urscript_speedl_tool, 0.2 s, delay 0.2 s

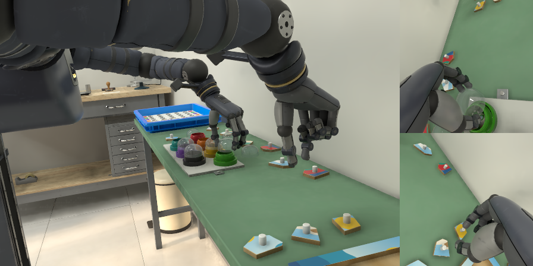R 148 164 506, 0 100 0, 74 0 67, 12, tips 15 28 124, 15 66 125, 7 44 74, -10 41 66, -21 39 60. L 56 231 860, 1 100 0, -77 1 64, 47, tips 15 -15 125, 24 -76 126, 6 -77 125, -10 -43 56, -22 -41 51. Base. Camera 301, -2 22 97, 100 8 0

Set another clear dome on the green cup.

speedl(in_tool([0.000, 0.000, 0.000, 0.00, 0.00, 0.00]), a=5) # right
rq_move(221) # right
set_thumb([0.000, 0.000, 0.000]) # right
set_index([0.000, 0.000, 0.000]) # right
set_middle([0.000, 0.000, 0.000]) # right
set_ring([0.000, 0.000, 0.000]) # right
set_little([0.000, 0.000, 0.000]) # right
speedl(in_tool([-0.005, 0.006, 0.003, 0.00, 0.00, 0.00]), a=5) # left
rq_move(172) # left
set_thumb([0.000, 0.000, 0.000]) # left
set_index([0.000, 0.000, 0.000]) # left
set_middle([0.000, 0.000, 0.000]) # left
set_ring([0.000, 0.000, 0.000]) # left
set_little([0.000, 0.000, 0.000]) # left
set_base([0.000, 0.000, 0.00])
